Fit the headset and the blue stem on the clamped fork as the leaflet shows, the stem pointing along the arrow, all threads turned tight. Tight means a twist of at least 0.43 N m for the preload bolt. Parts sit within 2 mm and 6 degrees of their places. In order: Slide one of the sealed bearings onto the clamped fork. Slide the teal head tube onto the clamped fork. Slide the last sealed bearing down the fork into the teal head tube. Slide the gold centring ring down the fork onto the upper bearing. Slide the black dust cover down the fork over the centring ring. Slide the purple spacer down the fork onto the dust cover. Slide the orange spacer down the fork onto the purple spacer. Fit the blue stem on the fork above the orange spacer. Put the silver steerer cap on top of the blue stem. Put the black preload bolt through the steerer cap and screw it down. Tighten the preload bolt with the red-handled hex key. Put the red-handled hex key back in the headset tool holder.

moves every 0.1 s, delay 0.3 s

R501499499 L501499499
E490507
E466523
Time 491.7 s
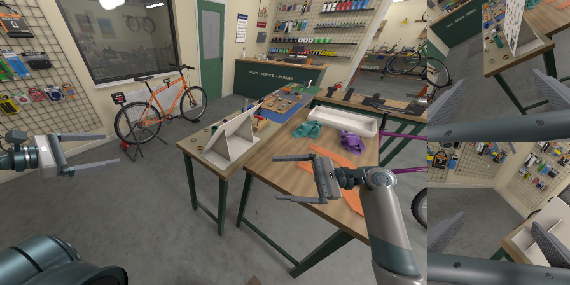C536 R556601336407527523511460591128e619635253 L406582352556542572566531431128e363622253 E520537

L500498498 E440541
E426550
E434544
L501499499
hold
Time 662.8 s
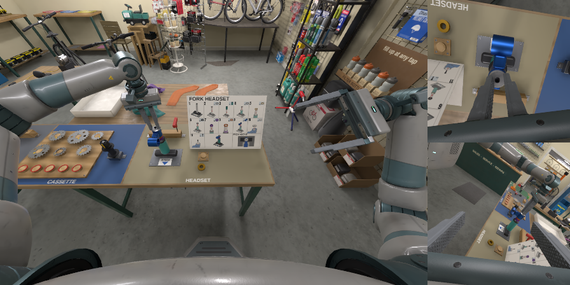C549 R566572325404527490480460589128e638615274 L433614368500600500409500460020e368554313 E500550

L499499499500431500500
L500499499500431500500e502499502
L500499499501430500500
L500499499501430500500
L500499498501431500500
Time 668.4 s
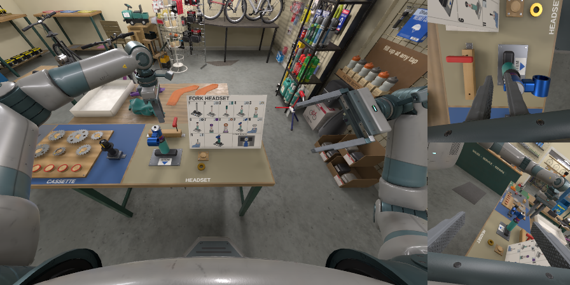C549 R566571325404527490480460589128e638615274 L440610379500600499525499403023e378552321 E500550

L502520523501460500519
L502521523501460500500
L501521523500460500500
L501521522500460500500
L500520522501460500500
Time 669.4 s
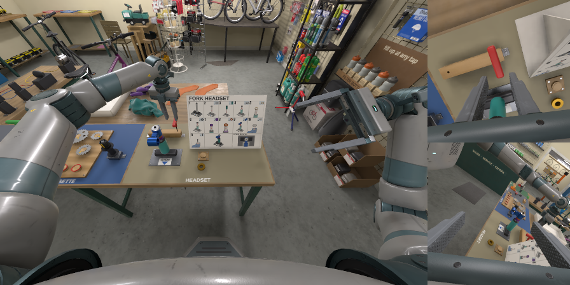C549 R566571325404527491480460589128e638615274 L443628400500600500600500491042e394562330 E500550

L499503502
hold
hold
hold
hold
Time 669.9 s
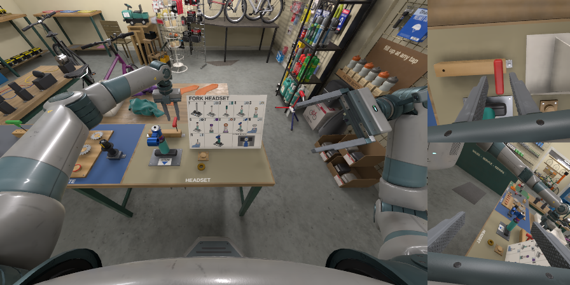C549 R566571325404527490480460589128e638615274 L443634406500600500599500511042e400564332 E500550

hold
L498499499
hold
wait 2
L500505499500502500500
L500510498500505500500
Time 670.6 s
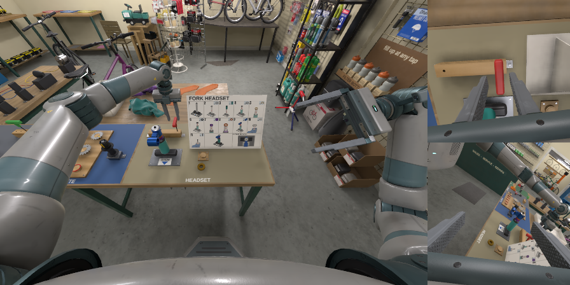C549 R566571325404527490480460589128e638615274 L443634406500600500599500511042e400564332 E500550

L500515498500507500500
L500515498500507500500
L500514498
L499513498
hold
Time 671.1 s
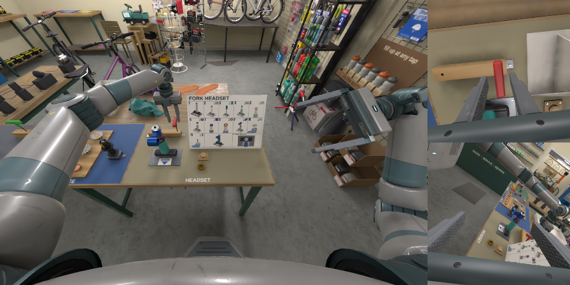C549 R566571325404527490480460589128e638615274 L443638406500600500600500505042e400566332 E500550

L499504499
hold
hold
L499498499500500499460
L499498499500500499460
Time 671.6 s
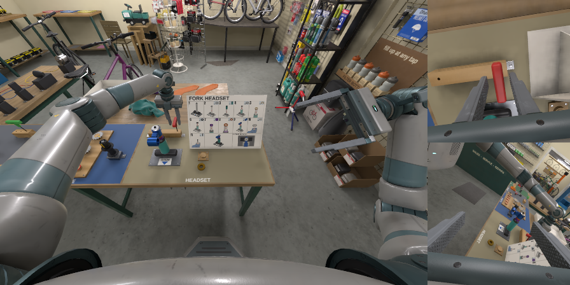C549 R566571325404527490480460589128e638615274 L443642406500600500600500502042e401568332 E500550

L499499499500500500476
hold
L499497498
L499486498
L499472499
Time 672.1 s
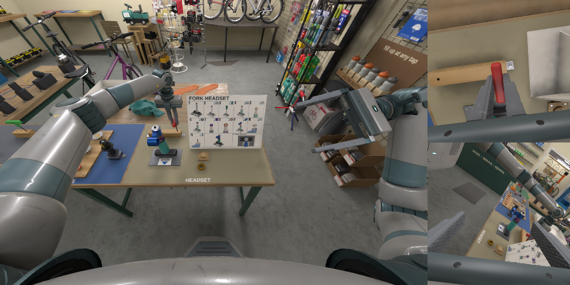C549 R566571325404527490480460589128e638615274 L443642406500600500600500502017e401568332 E500550

L499456499
L499446497
L497440492
L495439485500499500500
L493442476
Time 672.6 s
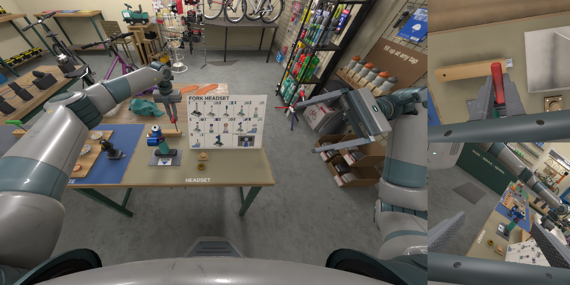C549 R566571325404527490480460589128e638615274 L443632406500600500600500502017e400564332 E500550

L491445470
L489448464
L488450460499499499500
L487454457e471472482
L486457455e470468479
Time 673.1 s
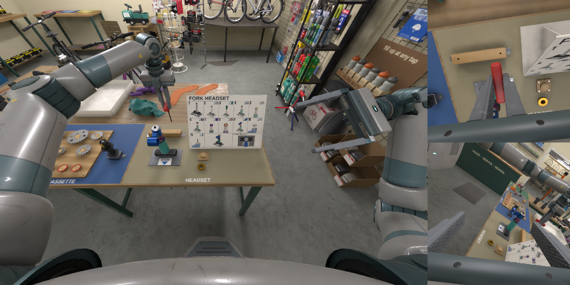C549 R566571325404527490480460589128e638615274 L441607398500600501600500503017e392552329 E500550

L486464452499499500500e471472478
L486473451e471478476
L488485458e475483478
L490496467e481490483
L494501480
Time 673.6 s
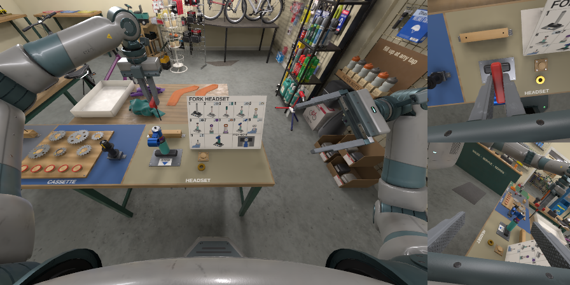C549 R566572325404527490480460589128e637615274 L436589379500600501600500505017e378541320 E500550

hold
hold
hold
hold
L500500498
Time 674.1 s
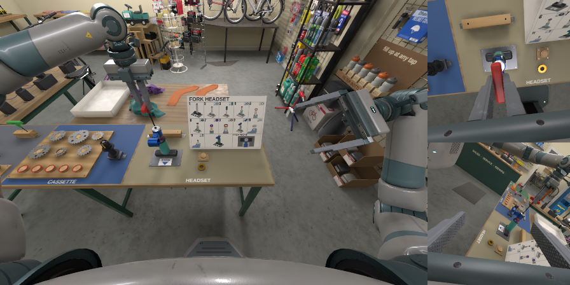C549 R566572325404527490480460589128e638616274 L433587368500600500600500505017e370537313 E500550

L499502498
L499504498
L499505498
L500505499
L500504499
L500504499
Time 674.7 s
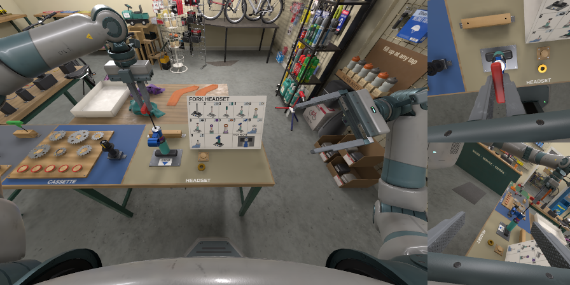C549 R566572325404527490480460589128e638616274 L433588368500600500600500505017e370537313 E500550

L499504499
hold
L499505499
hold
hold
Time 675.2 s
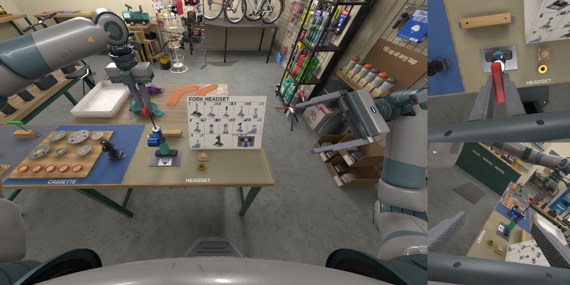C549 R566572325404527491480460589128e637616274 L433590368500600500600500505017e370538313 E500550

L499505499500508500500
L499505499500516500500
L499505499500522500500
L499502499500524500500
L499502499500525500500
L499502499500525500500
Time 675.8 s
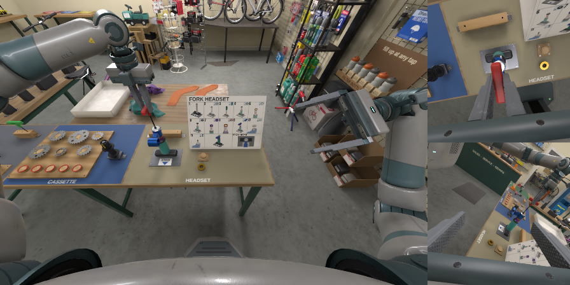C549 R566572326404527490480460589128e637616274 L433590369500600500600500493017e370538314 E500550

L499502499500525500500
L499502498500524500500
L499502498500520500500
L499499499500497500500
hold
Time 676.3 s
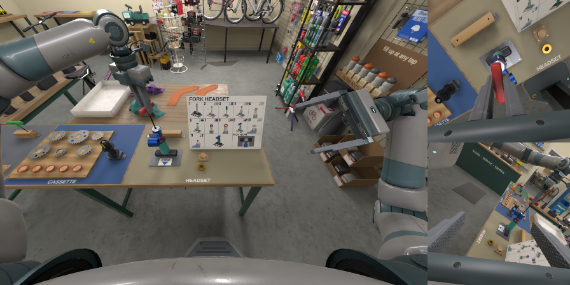C549 R566572326404527490480460589128e637616274 L433590369500600500591500459017e370539314 E500550

hold
hold
hold
L499489499
L500481501
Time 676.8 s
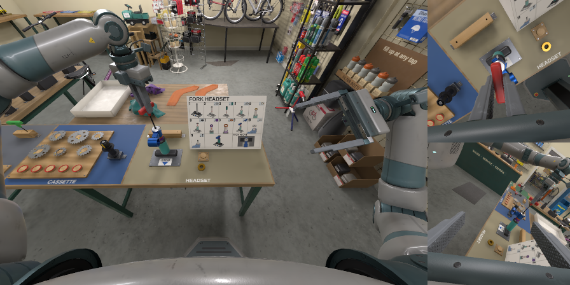C549 R566572325404527490480460589128e637616274 L433590368501600499591499459017e370540313 E500550

L503481511500497500500
L507492522500495500500
L511509535500491500500
L512524542501489500500
L513537542501488500500
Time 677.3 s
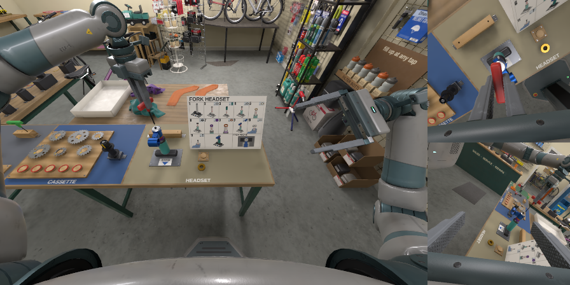C549 R566572325404527491480460589128e638616274 L434585371501600499592499460017e371538315 E500550

L511544540501487501500
L510549536501487501500
L510551533502487500500
L509553531502487500500
L508554529502487500500
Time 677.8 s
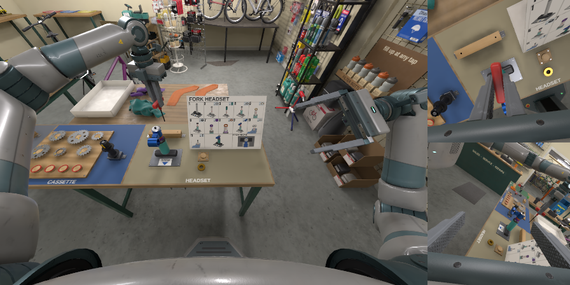C549 R566572325404527490480460589128e637615273 L439598388500600499597499477017e383542323 E500550

L507554527501487500500
L506552523501488500500
L504544516501492500500
L502533509
L501519503
